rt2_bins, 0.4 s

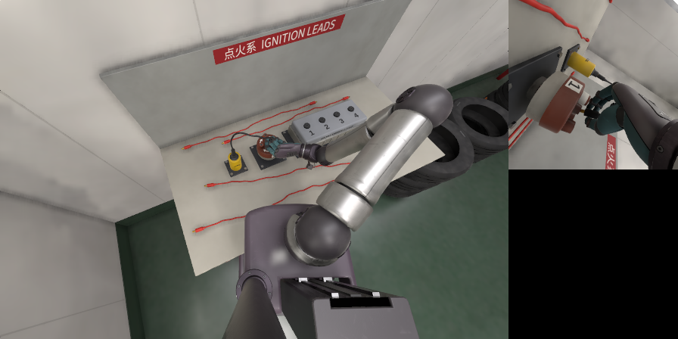R 479 71 134, 82 55 -14, -56 83 0, 12, tips 15 33 125, 23 61 126, 6 59 125, -10 40 66, -21 39 59. Base. Camera 4 152 837, 43 -1 -90, -2 -100 0

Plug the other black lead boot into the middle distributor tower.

0 128 128 128 128 128 128 255 128 130 128 128 126 128 128 127 128 128 128 128 128 128 128 128 128 128
